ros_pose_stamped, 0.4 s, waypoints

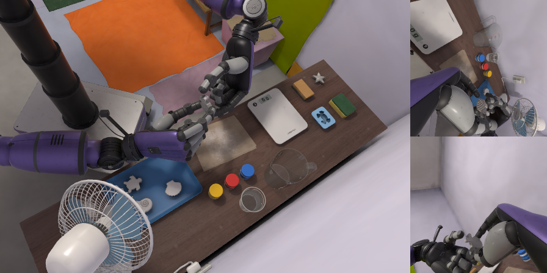R 721 -194 212, 54 84 0, 73 -47 50, 17, tips 26 52 217, 27 112 219, 12 79 109, -18 75 98, -39 73 89. L 736 -163 219, -54 -84 -1, -44 28 86, 50, tips 26 -29 218, 26 -135 219, 11 -76 130, -17 -70 116, -37 -68 104. Camera 741 -639 988, 1 41 -91, 97 21 10
right_pose: {position: {x: 0.7211, y: -0.1937, z: 0.2120}, orientation: {x: -0.511, y: -0.489, z: -0.687, w: 0.165}}
right_gripper: {position: 0.0174}
right_thumb: {thumb_x: 0.0261, thumb_y: 0.0518, thumb_z: 0.2169}
right_index: {index_x: 0.0267, index_y: 0.1118, index_z: 0.2192}
right_middle: {middle_x: 0.0117, middle_y: 0.0791, middle_z: 0.1094}
right_ring: {ring_x: -0.0177, ring_y: 0.0752, ring_z: 0.0979}
right_little: {little_x: -0.0387, little_y: 0.0729, little_z: 0.0890}
left_pose: {position: {x: 0.7361, y: -0.1628, z: 0.2193}, orientation: {x: 0.602, y: -0.375, z: -0.009, w: 0.705}}
left_gripper: {position: 0.0500}
left_thumb: {thumb_x: 0.0265, thumb_y: -0.0291, thumb_z: 0.2176}
left_index: {index_x: 0.0261, index_y: -0.1346, index_z: 0.2193}
left_middle: {middle_x: 0.0108, middle_y: -0.0759, middle_z: 0.1297}
left_ring: {ring_x: -0.0173, ring_y: -0.0702, ring_z: 0.1156}
left_little: {little_x: -0.0372, little_y: -0.0685, little_z: 0.1043}

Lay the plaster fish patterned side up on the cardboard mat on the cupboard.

right_pose: {position: {x: 0.7212, y: -0.1937, z: 0.2119}, orientation: {x: -0.512, y: -0.489, z: -0.687, w: 0.165}}
right_gripper: {position: 0.0024}
right_thumb: {thumb_x: 0.0272, thumb_y: 0.0643, thumb_z: 0.2140}
right_index: {index_x: 0.0279, index_y: 0.0998, index_z: 0.2161}
right_middle: {middle_x: 0.0117, middle_y: 0.0793, middle_z: 0.1096}
right_ring: {ring_x: -0.0181, ring_y: 0.0757, ring_z: 0.0972}
right_little: {little_x: -0.0375, little_y: 0.0721, little_z: 0.0897}
left_pose: {position: {x: 0.7321, y: -0.1687, z: 0.2179}, orientation: {x: 0.601, y: -0.375, z: -0.009, w: 0.706}}
left_index: {index_x: 0.0260, index_y: -0.1348, index_z: 0.2193}
left_middle: {middle_x: 0.0108, middle_y: -0.0759, middle_z: 0.1299}
left_ring: {ring_x: -0.0173, ring_y: -0.0703, ring_z: 0.1157}
left_little: {little_x: -0.0373, little_y: -0.0685, little_z: 0.1043}
